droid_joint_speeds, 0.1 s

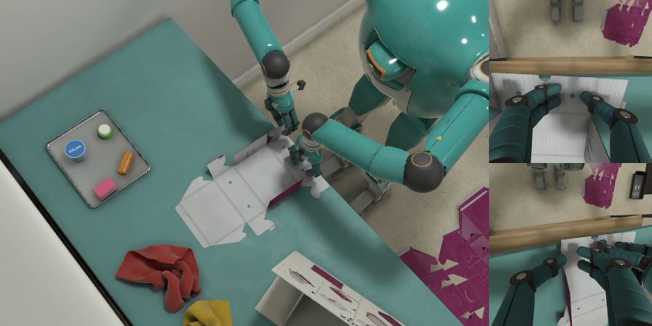R joints 80 56 -59 116 84 -78 -15, 427 -77 65, 0 28 -96, 2 96 28, 15, tips 0 -14 144, 12 18 147, -12 18 147. L joints 109 42 -98 103 91 -66 -8, 442 42 18, 1 0 -100, 3 100 0, 29, tips 0 24 146, 12 -22 147, -12 -22 147. Torso joints 437. Base. Camera 1073 480 1624, -28 -31 -91, -79 61 4

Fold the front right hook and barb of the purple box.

[-0.15, 0.31, 0.17, 0.01, 0.18, 0.12, -0.33, 0.90, 0.000, 0.000, 0.000, 0.000, -0.031, -0.005, 0.000, -0.026, -0.005, 0.00, 0.00, 0.00, 0.00, 0.00, 0.00, -0.01, 0.77, 0.000, 0.000, 0.000, 0.000, 0.000, 0.000, 0.000, 0.000, 0.000, 0.001, 0.000, 0.000, 0.00]
